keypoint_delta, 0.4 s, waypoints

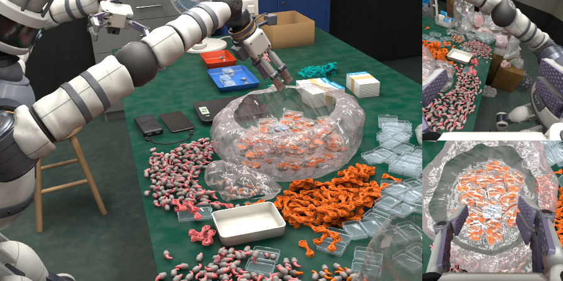R 125 438 1252, 46 85 24, 47 0 -88, 72. L -244 327 1312, 27 27 -93, -90 -28 -34, 120. Camera 1410, -3 43 90, 100 7 0

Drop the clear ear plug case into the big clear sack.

done
